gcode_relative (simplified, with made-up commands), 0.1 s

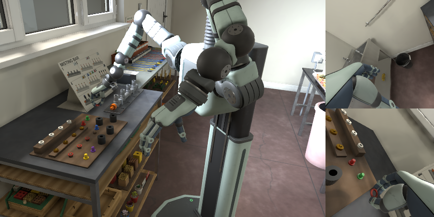R 393 -475 78, 3 -1 -100, 94 -35 3, 15, tips 13 25 104, 20 55 105, 5 52 105, -9 34 52. L 408 353 344, 0 0 -100, -100 0 0, 81, tips 13 10 103, 18 -89 104, 3 -89 105, -11 -90 102. Base. Camera 632 789 662, -40 -81 -43, -91 42 5

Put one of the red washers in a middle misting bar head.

T1 G91 G1 X-10.8 Y-20.1 Z6.5 A0.0 B-0.2 C-1.9 S11.6
T2 G91 G1 X-0.1 Y-0.3 Z0.2
